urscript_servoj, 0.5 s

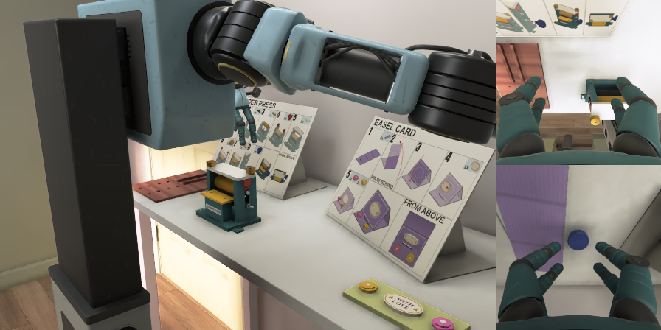R joints 55 69 -70 79 -101 68 99, 500 -466 91, 13 0 -99, 0 100 0, 48, tips 18 -32 131, 19 32 131, -19 32 131, -19 -32 131. L joints 113 72 -124 117 -90 76 -47, 413 309 186, 0 0 -100, 0 -100 0, 105, tips 19 61 131, 19 -60 131, -19 -61 131, -19 61 131. Torso joints 816. Base. Camera -345 -792 479, 56 78 -27, 80 -59 -3
servoj([0.9559, 1.2126, -1.2147, 1.3832, -1.7553, 1.1798, 1.7304]) # right
rq_move(145) # right
set_thumb([0.018, -0.032, 0.131]) # right
set_index([0.019, 0.032, 0.131]) # right
set_middle([-0.019, 0.032, 0.131]) # right
set_ring([-0.019, -0.032, 0.131]) # right
servoj([1.9727, 1.2563, -2.1720, 2.0461, -1.5651, 1.3206, -0.8210]) # left
rq_move(16) # left
set_thumb([0.019, 0.061, 0.131]) # left
set_index([0.019, -0.060, 0.131]) # left
set_middle([-0.019, -0.061, 0.131]) # left
set_ring([-0.019, 0.061, 0.131]) # left
set_torso([0.816])
set_base([0.000, 0.000, 0.0000])

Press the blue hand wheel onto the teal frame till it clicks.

servoj([0.9434, 1.1947, -1.2199, 1.3585, -1.7643, 1.1542, 1.7263]) # right
rq_move(144) # right
set_index([0.019, 0.033, 0.131]) # right
rq_move(15) # left
set_middle([-0.019, -0.060, 0.132]) # left
set_ring([-0.019, 0.060, 0.132]) # left
set_base([0.000, 0.000, 0.0002])
